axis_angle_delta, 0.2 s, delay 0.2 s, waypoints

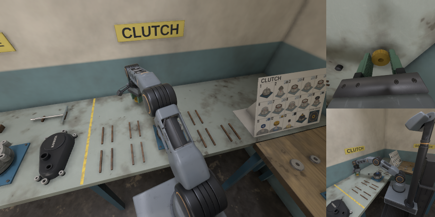R 666 29 44, 1 0 -100, 89 46 1, 43. Base. Head -23 46. Camera 15 135 611, 64 -28 -72, -39 -92 0

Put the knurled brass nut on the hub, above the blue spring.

position: -8.0 -2.4 3.8; rotation: -0.02 0.01 1.00 14.5; gripper: 3.3
base: 0.0 0.0 0.0
head: 0.3 0.0
